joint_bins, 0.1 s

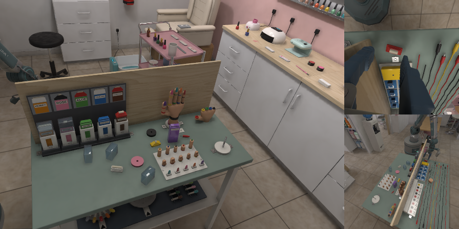R joints -8 31 122 -11 22 75, 504 48 68, 11 -6 -99, 84 53 6, 63. Torso joints 157. Base. Camera -51 -821 878, 73 28 -63, 44 -89 12

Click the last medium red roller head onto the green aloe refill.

127 134 127 126 124 131 179 128 128 128 128
